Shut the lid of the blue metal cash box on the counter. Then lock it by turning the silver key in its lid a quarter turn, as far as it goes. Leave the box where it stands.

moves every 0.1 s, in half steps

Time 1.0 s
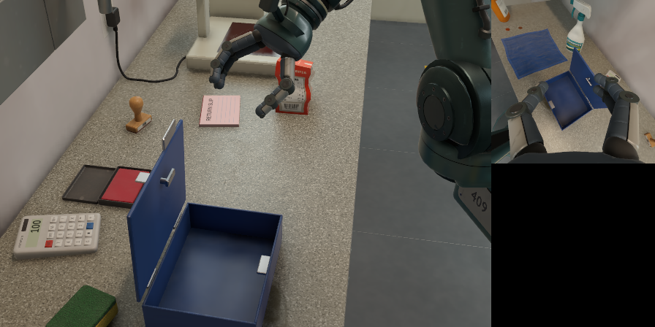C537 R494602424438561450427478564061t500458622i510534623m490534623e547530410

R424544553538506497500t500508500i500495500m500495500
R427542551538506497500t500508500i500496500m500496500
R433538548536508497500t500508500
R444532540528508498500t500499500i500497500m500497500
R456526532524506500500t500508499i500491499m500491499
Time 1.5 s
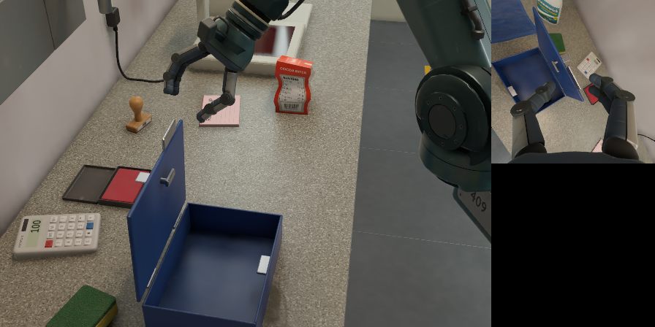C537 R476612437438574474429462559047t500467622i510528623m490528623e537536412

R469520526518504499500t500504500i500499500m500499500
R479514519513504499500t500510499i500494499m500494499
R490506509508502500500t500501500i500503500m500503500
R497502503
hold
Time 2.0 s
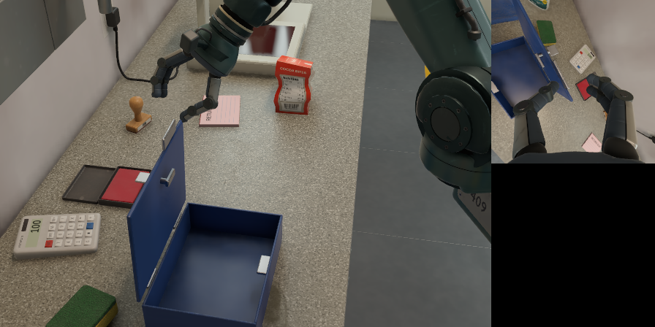C537 R472615440438576481429457556040t500472622i510526623m490526623e534538413

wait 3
R504498499
R507498499
hold
hold
R503502497t500501500
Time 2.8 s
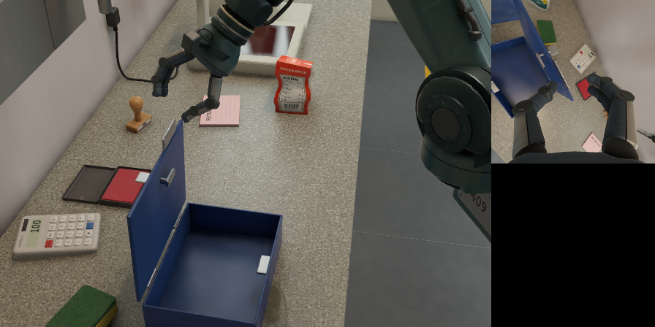C537 R472615440438576481430457556041t500472622i510527623m490527623e534538413

R500524489506498500500t500505500i500496500m500496500
R498548477514496501500
R497554476517496501500t500505500i500496500m500496500
R502548479514496501500t500505500i500496500m500496500
R522528485511492500500t500505500i500496500m500496500
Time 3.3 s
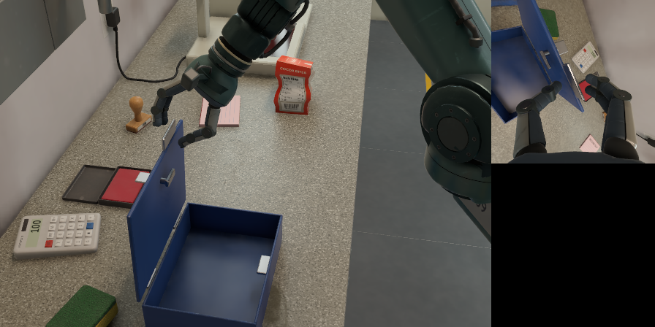C537 R472626436438578487428451550031t500478622i510523623m490523623e531542410

R547510486508490500500i500496500m500496500
R574510486510486502500i500499500m500498500
R591518481511482503500t500510497i500493498m500492498
R596532480511478503500t500517493i500487496m500487496
R589546481508478503500t500498501i500499501m500499501
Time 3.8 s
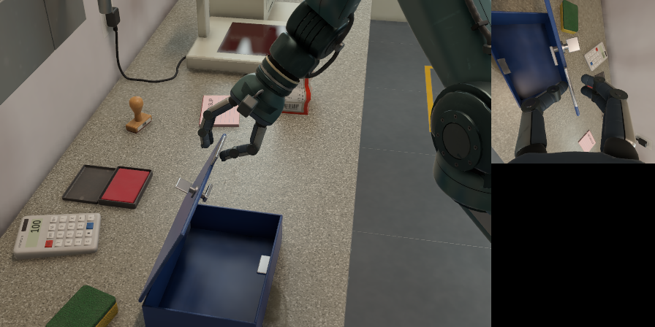C537 R490631431438578486423445534012t500488620i510515621m490515621e540541409

R579562485507476505500
R568574489507476507500t500488504
R557584491505474509500t500492502
R550590492507474510500
R538592495505472512500
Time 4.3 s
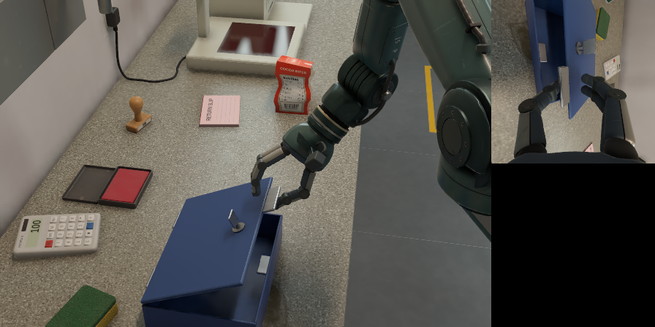C537 R508652428437574476423438513026t500477623i510518623m490518623e548556422

R530588497504474513500t500501500
R518572499502478511500
R510554499501484510500t500503499
R504536499500488506500t500504499
R503522500500492503500t500505499
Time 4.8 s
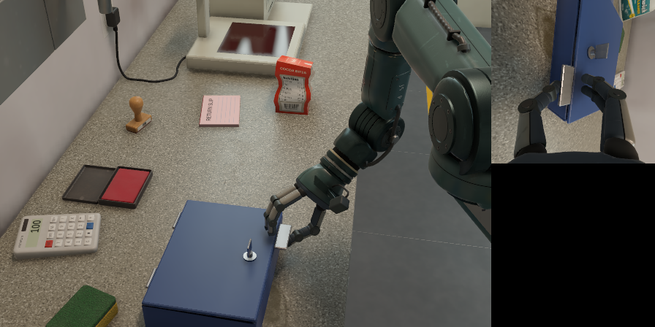C537 R512669427435568465428430499026t500478623i510518623m490518623e551575431

R503510500t500505499
Rt500503499
Rt500501500
Rt500499500
Rt500499500
hold
R500500500
R499500501
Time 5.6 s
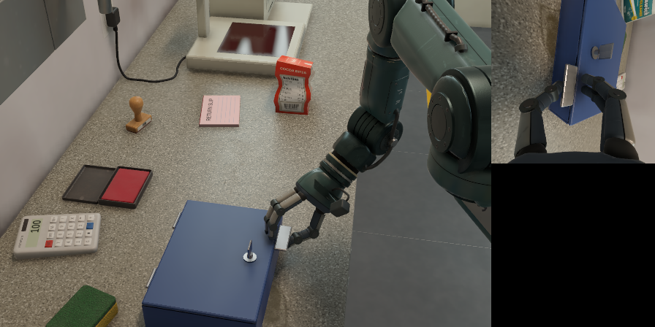C537 R512671427435567465429430497022t500481622i510518623m490518623e551577432

hold
hold
hold
R517498495t500497500i500503500m500503500
R533496492
R531492493499500487500t500498500
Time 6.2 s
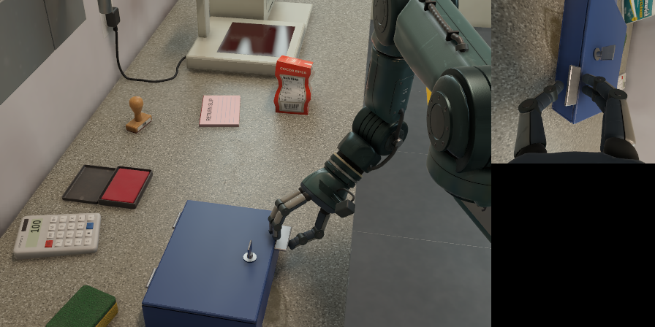C537 R515670426435567465429430497026t500479622i510520623m490519623e553577432

R520490495497496473500
R509486495497496464500
R506484495499498463500
R503480492499498463500
R502478493500500465500
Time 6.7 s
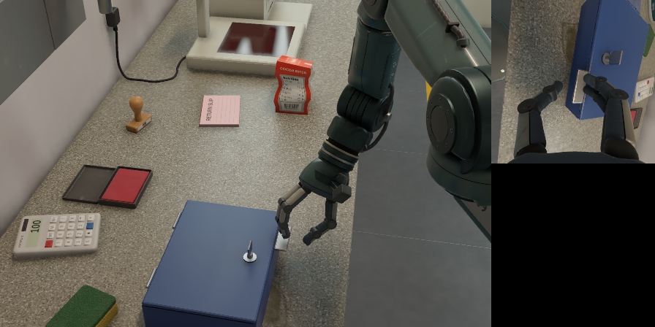C537 R518667425458583462411454497028t500478622i510521623m490521623e546565430

R498474491504500466500
R492472488507502466500
R486470485510504466500
R481470485511508468500
R472470482517510471500
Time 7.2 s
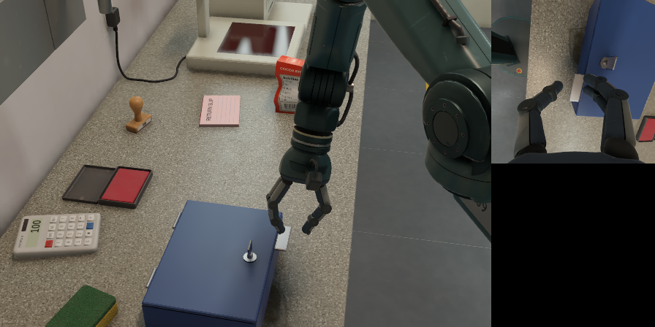C537 R516660422485594469401484498028t500478622i510521623m490521623e534553421

R467474479520514474500
R461480476522518480500
R457486474523520484500
R459494476522518491500
R463500480520518495500
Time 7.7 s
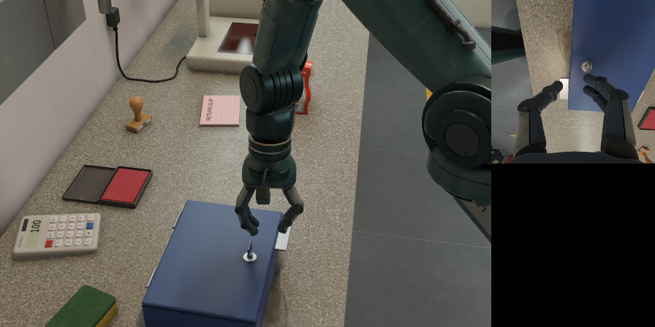C537 R506656417499599488400500509028t500478622i510521623m490521623e523546407

R472502485514516498500
R479504489510514499500
R485504492508510500500
R490502495
R496500498503502500500
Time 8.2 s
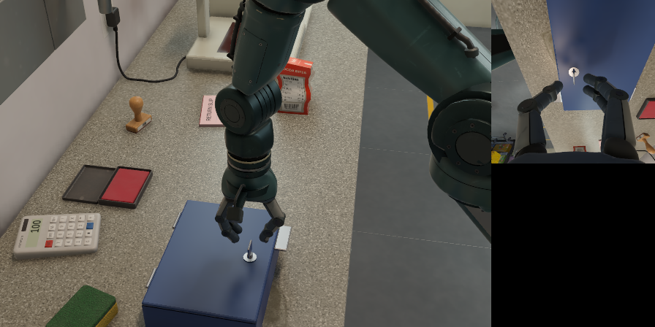C537 R499657414500600499402500520028t500478622i510521623m490521623e519547400

R500500500
R503500500
hold
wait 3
R504500502
hold
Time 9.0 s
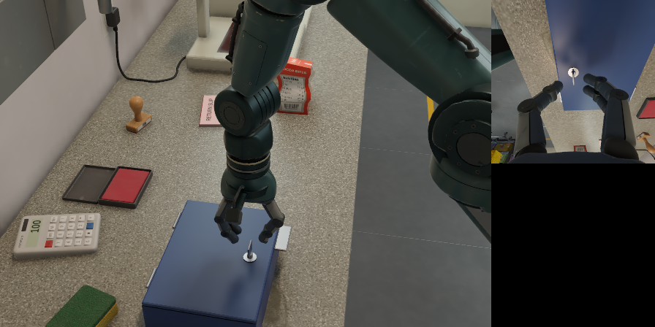C537 R499657414500600500402500521028t500478622i510521623m490521623e518547400

hold
hold
R503510500t500501500i500499500m500498500
R503522500t500508498i500493498m500493498
R503528500t500503500i500496500m500496500
R503526500t500504500i500495500m500495500
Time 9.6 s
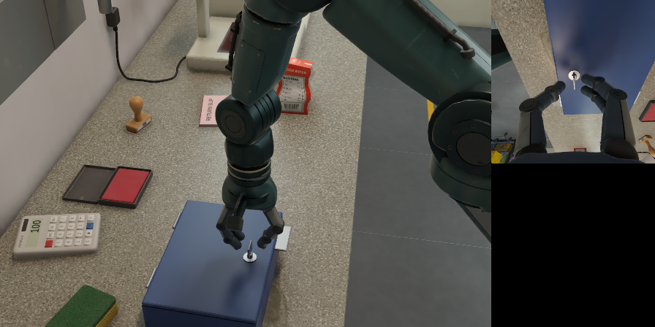C537 R499660414500600500402500521021t500482621i510518623m490517623e517551401

R501520501t500503501i500496501m500496501
R503514500i500495500m500495500
R503506500t500504500i500495500m500495500
Rt500505500i500494500m500494500
Rt500505500i500495500m500495500
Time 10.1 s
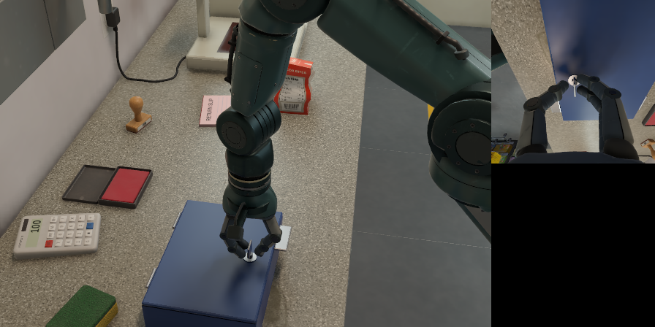C537 R500664414500600500402500521009t500487622i510511623m490510623e516553402

Rt500505500i500495500m500494500
Rt500505500i500494500m500499500
Rt500505500i500499499
R503500500500504500500t500505500i500500499m500500499
R503500500500524500500t500511494i500489495m500487495
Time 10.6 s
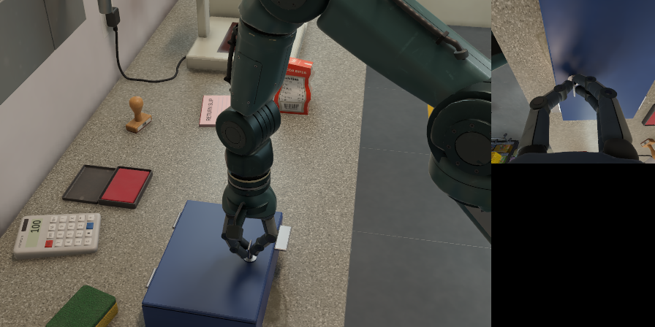C537 R499664414500600500402500522000t500494623i510508623m490509624e516553402

R501500501499548501500t500521485i500479489m500478488
R499500501499572501500t500522484i500478488m500476487
R500500503500588500500t500521486i500482491
R501500501500596500500t500524483i500484491m500474486
R503500503500598500500t500527480i500482489m500472483
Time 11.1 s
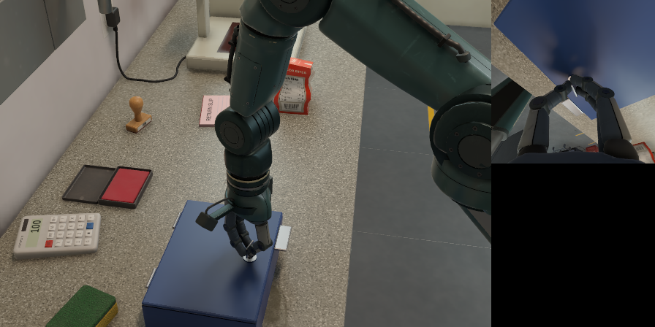C537 R499664414500600500436500577000t500494621i510503622m490508624e516554402

R503500503500598500500t500528478i500480488m500471482
R503500503500598500500t500528479
R506500503500600500500
R506498503499596501500
R506498503497582500500
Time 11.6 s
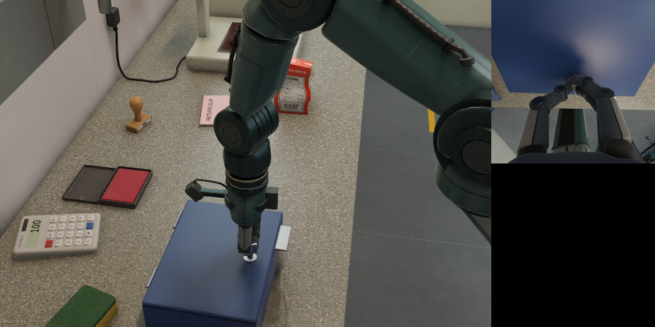C537 R498664415500600501519500598000t500495621i510503622m490508623e517555401

R506500503499564499500
R506500500500538500500
hold
Ri500481489m500471482
hold
Rt500522485i500486492m500477487
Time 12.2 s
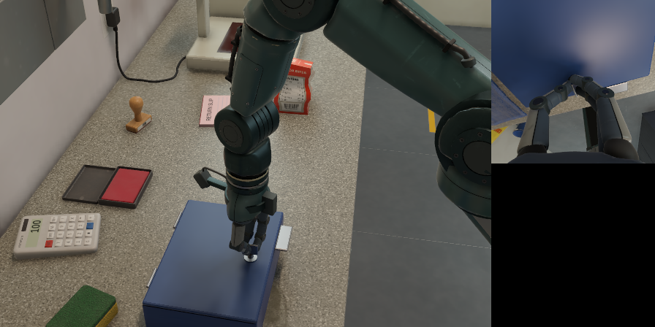C537 R499664415500600500548500588000t500495621i510503622m490508623e518555401

R506498500499494499500t500508496i500495498m500492497
R506498500499488499500t500499500i500501500m500501500
R504498499500486500500t500498500i500502500m500502500
R504494499499486501500t500498500i500503500m500504500
R504482499500490503500t500497500i500504500m500504500
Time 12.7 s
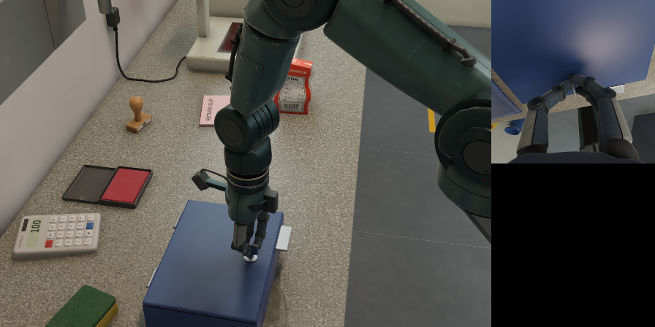C537 R499664415500600500540500592002t500491622i510506623m490510624e518554401

R501468499503496503500t500487500i500515500m500511500
R492446497504500504500t500480500i500522500m500518499
R485428495504500507500t500474500i500527500m500524499
R485426495505500509500t500479500i500522500m500520499
R489436497504500507500m500513500
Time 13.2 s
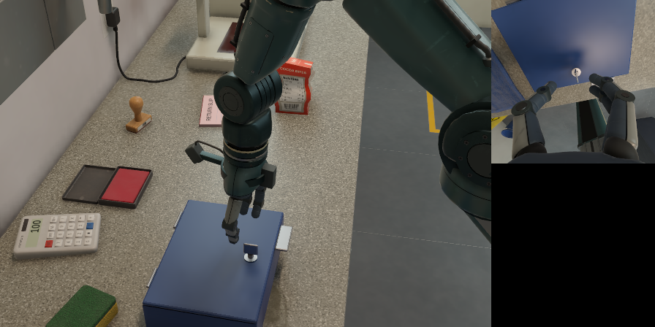C537 R496649414495600504538499592051t500466622i510532623m490533623e523543395

R493454498504500504500
R496472501
R499486501i500502500
hold
hold
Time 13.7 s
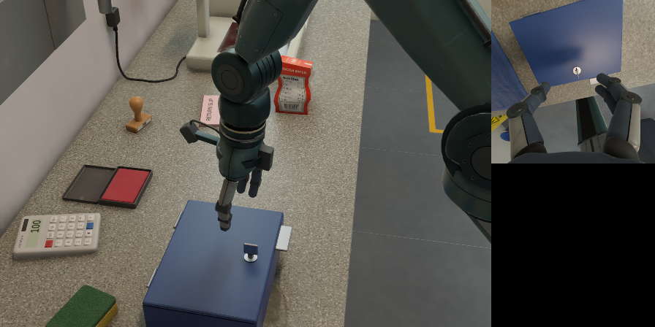C537 R495642414493600506538498592064t500461622i510538623m490539623e526539391

hold
hold
hold
hold
hold
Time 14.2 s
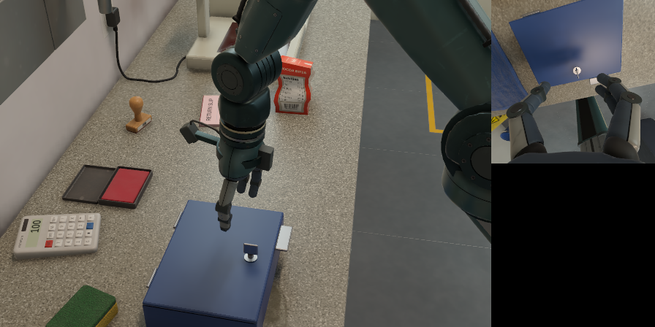C537 R495642414493600505538498592064t500460622i510539623m490539623e526539391

hold
hold
hold
hold
hold
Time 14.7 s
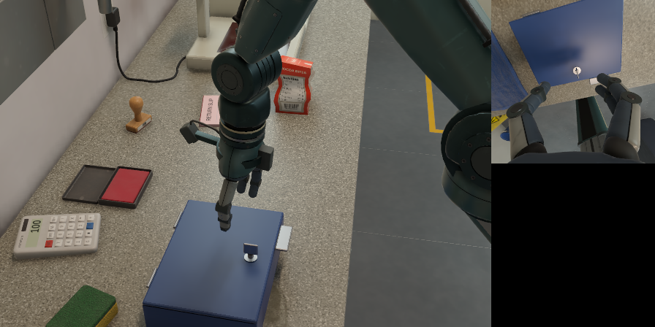C537 R495642414493600505538498592064t500460622i510539623m490539623e526539391

done
